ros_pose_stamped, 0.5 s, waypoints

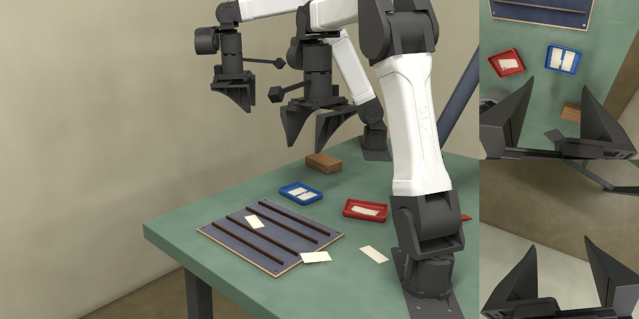R 399 -296 915, -4 0 -100, 3 100 0, 75. L 248 16 915, -5 9 -99, 73 -68 -10, 75. Camera 237 858 1212, 16 -92 -37, -99 -16 -2
right_pose: {position: {x: 0.3994, y: -0.2957, z: 0.9148}, orientation: {x: -0.016, y: -1.000, z: -0.002, w: 0.021}}
right_gripper: {position: 0.0750}
left_pose: {position: {x: 0.2483, y: 0.0159, z: 0.9147}, orientation: {x: -0.917, y: -0.396, z: 0.005, w: 0.051}}
left_gripper: {position: 0.0750}

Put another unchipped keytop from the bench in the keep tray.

right_pose: {position: {x: 0.3994, y: -0.2956, z: 0.9148}, orientation: {x: -0.016, y: -1.000, z: -0.002, w: 0.021}}
left_pose: {position: {x: 0.2483, y: 0.0159, z: 0.9167}, orientation: {x: -0.917, y: -0.396, z: 0.005, w: 0.051}}
